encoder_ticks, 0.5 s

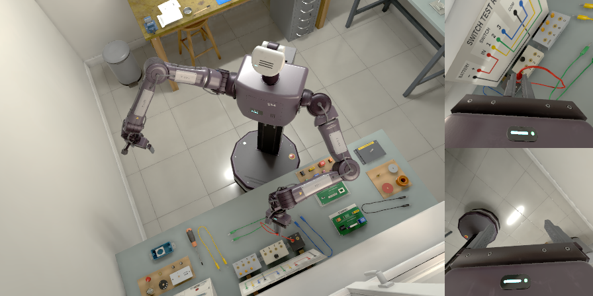R joints -32 129 -19 86 -33 35 111, 403 -592 211, 0 0 -100, 0 -100 0, 110. L joints 63 41 -71 95 -75 -54 111, 595 216 185, 54 23 -81, -21 -89 -39, 11. Torso joints 782. Base. Camera 831 162 1729, -34 -21 -92, -33 94 -9
1682,3516,1827,3032,1676,2449,3313,110,2764,2518,1241,3128,1190,1436,3309,11,782,0,0,2048

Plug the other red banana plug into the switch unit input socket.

1679,3515,1828,3031,1677,2448,3313,110,2692,2438,1297,2989,1259,1238,3716,0,783,0,0,2048
